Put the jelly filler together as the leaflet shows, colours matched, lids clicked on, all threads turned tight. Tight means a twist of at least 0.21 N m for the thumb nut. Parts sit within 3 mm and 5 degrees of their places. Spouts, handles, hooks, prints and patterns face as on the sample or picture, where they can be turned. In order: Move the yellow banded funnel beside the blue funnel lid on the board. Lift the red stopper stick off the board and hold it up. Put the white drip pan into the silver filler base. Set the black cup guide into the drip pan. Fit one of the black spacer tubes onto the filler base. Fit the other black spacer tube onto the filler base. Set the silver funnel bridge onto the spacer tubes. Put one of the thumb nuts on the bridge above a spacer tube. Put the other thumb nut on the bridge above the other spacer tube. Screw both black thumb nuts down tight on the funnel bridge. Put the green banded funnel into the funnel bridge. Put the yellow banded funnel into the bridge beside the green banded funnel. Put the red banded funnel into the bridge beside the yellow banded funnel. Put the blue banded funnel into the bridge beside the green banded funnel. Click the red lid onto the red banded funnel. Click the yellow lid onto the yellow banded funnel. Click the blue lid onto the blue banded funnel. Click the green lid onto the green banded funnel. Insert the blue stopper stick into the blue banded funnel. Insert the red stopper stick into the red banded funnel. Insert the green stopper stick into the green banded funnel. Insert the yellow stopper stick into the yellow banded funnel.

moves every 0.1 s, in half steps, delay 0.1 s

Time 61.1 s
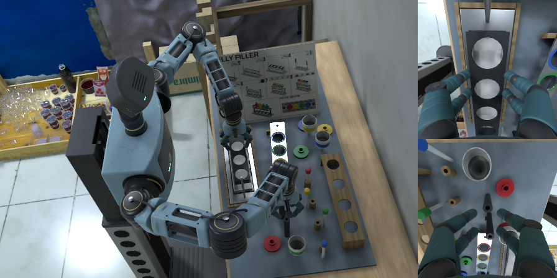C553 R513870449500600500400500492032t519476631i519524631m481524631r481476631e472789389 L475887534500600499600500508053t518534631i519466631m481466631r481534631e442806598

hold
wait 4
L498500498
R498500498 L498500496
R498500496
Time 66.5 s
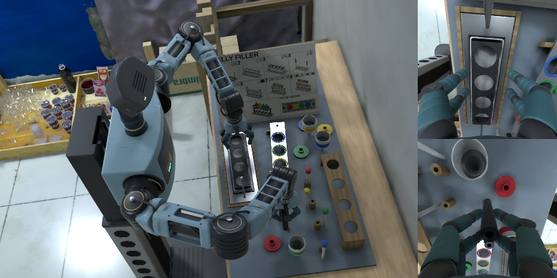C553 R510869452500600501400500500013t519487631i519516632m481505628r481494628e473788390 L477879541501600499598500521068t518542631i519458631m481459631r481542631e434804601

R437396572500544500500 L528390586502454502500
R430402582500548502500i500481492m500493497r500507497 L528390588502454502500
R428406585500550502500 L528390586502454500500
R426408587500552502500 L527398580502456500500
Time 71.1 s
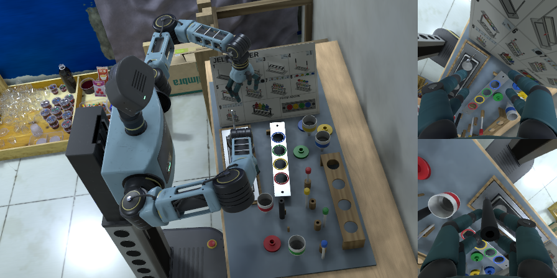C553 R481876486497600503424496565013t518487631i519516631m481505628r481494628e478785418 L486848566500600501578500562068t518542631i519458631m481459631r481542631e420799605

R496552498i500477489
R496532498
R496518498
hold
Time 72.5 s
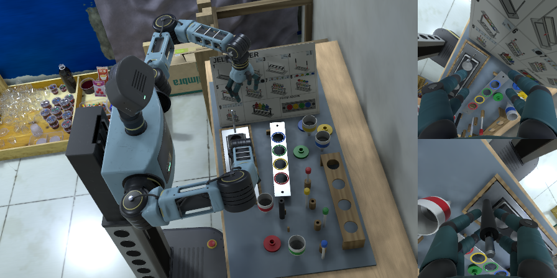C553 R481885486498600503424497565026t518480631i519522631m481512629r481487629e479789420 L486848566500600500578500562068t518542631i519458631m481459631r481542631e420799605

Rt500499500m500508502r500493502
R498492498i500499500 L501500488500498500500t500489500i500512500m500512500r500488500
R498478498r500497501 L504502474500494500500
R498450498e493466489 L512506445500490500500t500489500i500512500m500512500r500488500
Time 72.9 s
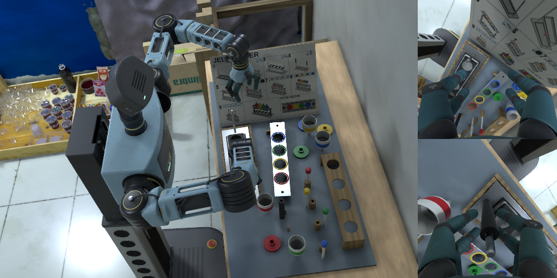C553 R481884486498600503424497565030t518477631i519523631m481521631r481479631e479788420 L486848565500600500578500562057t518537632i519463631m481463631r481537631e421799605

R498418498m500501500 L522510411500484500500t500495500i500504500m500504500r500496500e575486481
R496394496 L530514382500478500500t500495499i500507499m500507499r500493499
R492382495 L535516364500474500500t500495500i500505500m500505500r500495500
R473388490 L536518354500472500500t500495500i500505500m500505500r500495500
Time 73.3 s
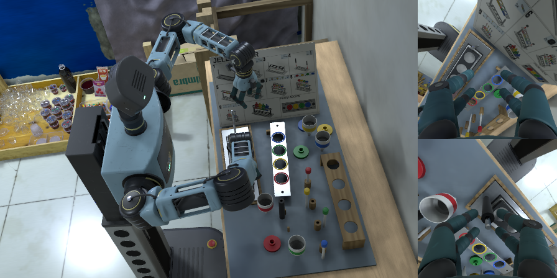C553 R481872486498600503424497565030t518477631i519523631m481522631r481478631e477780416 L490850552500600501572500569040t518528631i519472631m481472631r481528631e436797601

R441404480 L536520352498472500500t500497499i500504499m500504499r500496499
R410422472498500500500 L534520350498470500500t500492498i500512497m500512497r500488497e624486420
R390434467496500498500 L534520350498470498500t500499500i500501500m500501500r500499500e618490408
R384444464 L536518350498470498500t500501501i500498501m500498501e611488395
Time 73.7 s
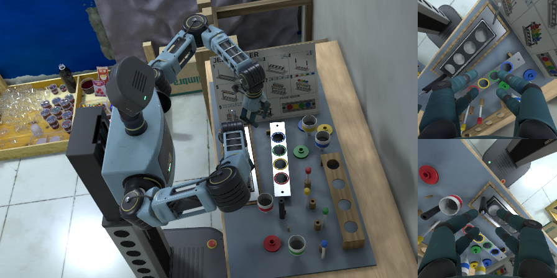C553 R472857484499600503424497565029t518477631i519523631m481522631r481478631e473770411 L496853529499600501561500580025t518521630i519480630m481480630r481520629e456795589

R390450465 L536518350498472498500
R408460470498500500500 L538518350498472498500
R431472477 L538518350498472498500
R455482485 L538520350498470498500
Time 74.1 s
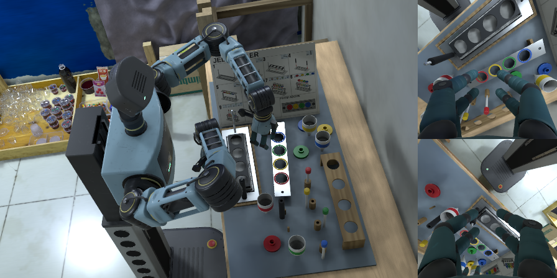C553 R456849479500600501424499565029t518477631i519523631m481522631r481478631e468764408 L503856506499600501547499588031t518524631i519477631m481477631r481523631e471794571

L536520350498470498500
R488496495 L536520352498470498500
L536518352498472498500
L536520358496472498500
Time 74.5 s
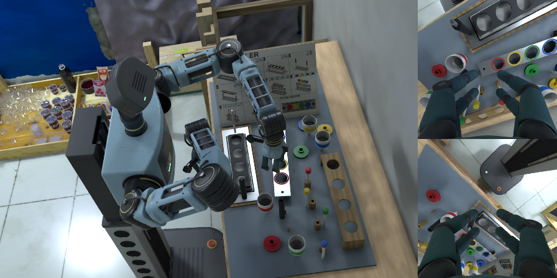C553 R453848477500600501424499565029t518477631i519523631m481522631r481478631e468763408 L510860480499600502531499595031t518524631i519476631m481476631r481524631e480797549

L531526370496476498500
L523534399498480498500
L514544437
L508544468
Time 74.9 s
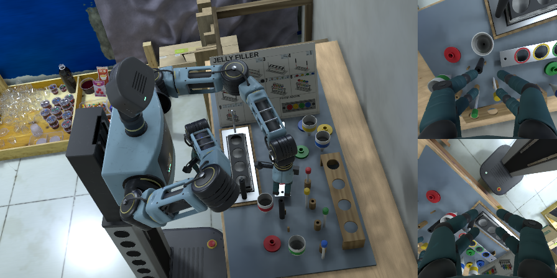C553 R452848477500600501424499565029t518477631i519523631m481522631r481478631e468763408 L514864464499600501521499598031t518524631i519476631m481476631r481524631e481800530

L503536488
L500522498
hold
hold
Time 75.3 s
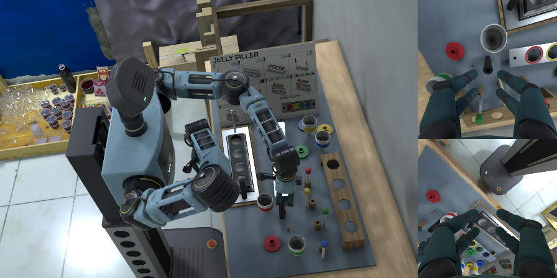C553 R452848477500600501424499565029t518477631i519523631m481522631r481478631e468763408 L515870461499600501519499598031t518524631i519476631m481476631r481524631e481803528

hold
hold
L498500502
hold
R498500504 L498500504
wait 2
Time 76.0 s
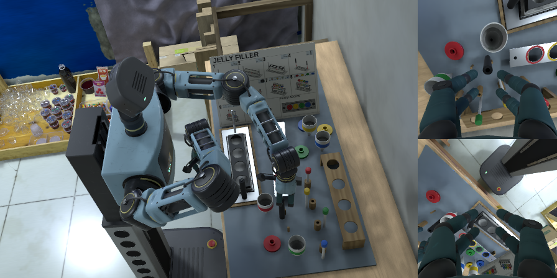C553 R452848477500600501424499565029t518477631i519523631m481522631r481478631e468763408 L515870461500600501519500598031t518524631i519476631m481476631r481524631e481803528

R498498502
hold
hold
L498516500
L498534500
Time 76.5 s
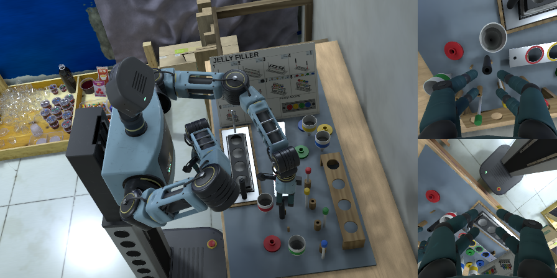C553 R452848477500600501424499565029t518477631i519523631m481522631r481478631e468763408 L515870461500600501519500598031t518524631i519476631m481476631r481524631e481803528

L498560500
L498574500498498498500
L498576500
L498566502
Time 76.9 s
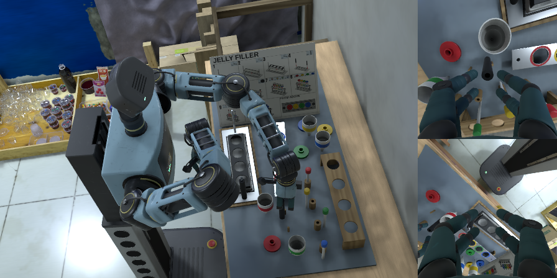C553 R452848477500600501424499565029t518477631i519523631m481522631r481478631e468763408 L515881461500600500518500598031t518524631i519476631m481476631r481524631e480808527

L496546502
L498530502
hold
L498506500
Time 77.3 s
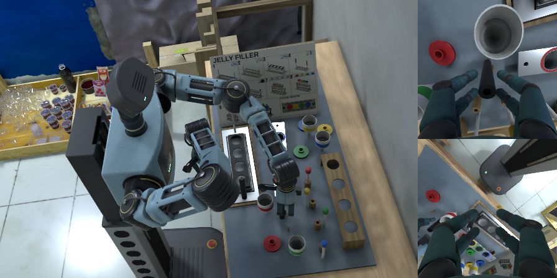C553 R452848477500600501424499565029t518477631i519523631m481522631r481478631e468763408 L515887461500600500518500598031t518524631i519476631m481476631r481524631e480812526

hold
Lt500494500i500506500m500506500r500495501
Lt500488500i500512500m500512500r500489501
Lr500489500
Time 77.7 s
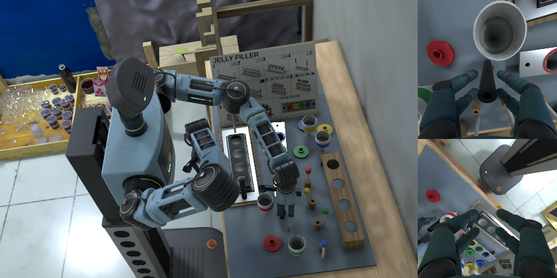C553 R452848477500600501424499565029t518477631i519523631m481522631r481478631e468763408 L515888461501600500518500598026t518521631i519479631m481479631r481522631e479812526

Lt500496499i500506499m500505499r500495499
Lt500495497i500510496m500508496r500492496
Lt500493497i500512495m500509496r500491496
Lt500493497
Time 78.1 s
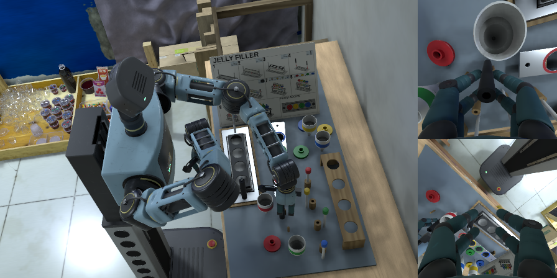C553 R452848477500600501424499565029t518477631i519523631m481522631r481478631e468763408 L515888461501600500518500598014t518515631i519485631m481491629r481510629e479812526

Lt500491497i500512495m500505498r500495498
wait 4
L498498500
hold
hold
L498480500t500489496i500518493m500508497r500492497
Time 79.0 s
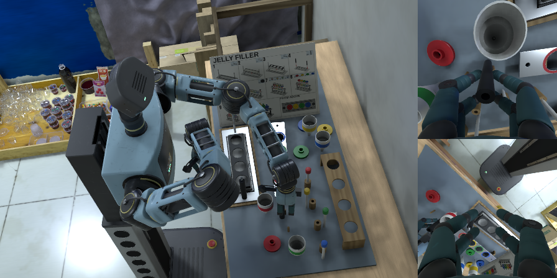C553 R452848477500600501424499565029t518477631i519523631m481522631r481478631e468763408 L515888461501600500518500598014t518514631i519485631m481494628r481507628e479812526

L498460502t500488495i500520491m500510495r500490495
L498428502t500487495i500521491
L496404504500502500500
L491386513500506500500
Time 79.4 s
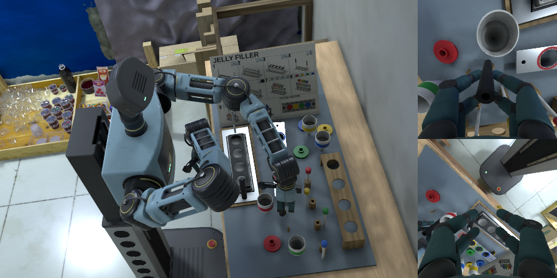C553 R452848477500600501424499565029t518477631i519523631m481522631r481478631e468763408 L515879461501600500518500598013t518514631i519485631m481495627r481506628e480807528

L486380529500510500500
L474388556500518500500
L464402582502524500500
L453420607502532500500
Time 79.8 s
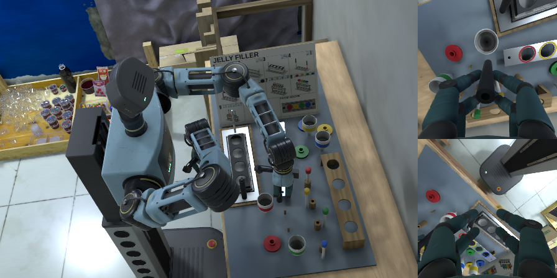C553 R452848477500600501424499565029t518477631i519523631m481522631r481478631e468763408 L512860470501600500528500596013t518514631i519485631m481495627r481506628e481798538

L446438625502538502500
L441448634502542502500
L439454638502544502500e455474637
L439456638502544502500
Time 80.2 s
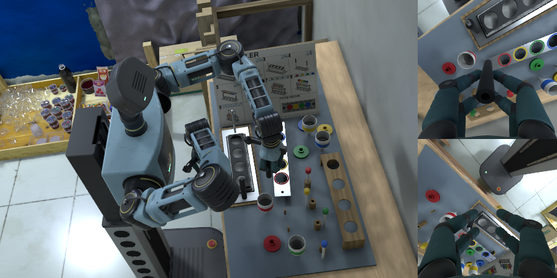C553 R452848477500600501424499565029t518477631i519523631m481522631r481478631e468763408 L503851490502600499548500588013t518514631i519485631m481495627r481506628e477793560

L439458636502544502500
L439458636502544502500
L439458636502544502500
L439458636502544502500
